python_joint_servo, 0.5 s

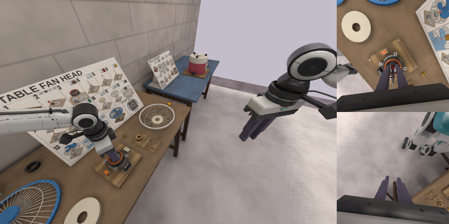R joints 101 68 -89 120 99 -97 42, 379 -300 229, 0 0 -100, -17 98 0, 28. L joints 97 52 -115 116 85 -71 7, 399 232 75, 0 0 -100, 83 56 0, 20. Torso joints 395. Base. Camera 153 -3 569, 73 -3 -68, -4 -100 0
right.servo_j([1.765, 1.191, -1.559, 2.086, 1.730, -1.701, 0.732])
right.gripper.move(0.028)
left.servo_j([1.685, 0.916, -2.003, 2.017, 1.486, -1.231, 0.125])
left.gripper.move(0.020)
torso.move(0.395)
base.move(0.000, 0.000, 0.000)

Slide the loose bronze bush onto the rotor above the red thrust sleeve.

left.servo_j([1.765, 0.944, -1.942, 2.049, 1.576, -1.327, 0.109])
left.gripper.move(0.021)
